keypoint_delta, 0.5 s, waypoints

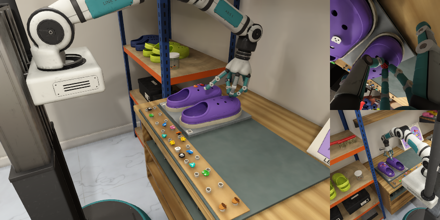R 269 427 887, -22 97 -10, 32 -3 -95, 17, tips 0 -16 146, 100 -32 139, 9 13 147, -10 14 147, -101 -33 139. Base. Camera 541, -2 49 87, 100 5 0

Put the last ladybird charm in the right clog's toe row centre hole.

R499508500504499486495500513t500502499i500500500m498497498r502496498l502500501 B500500500
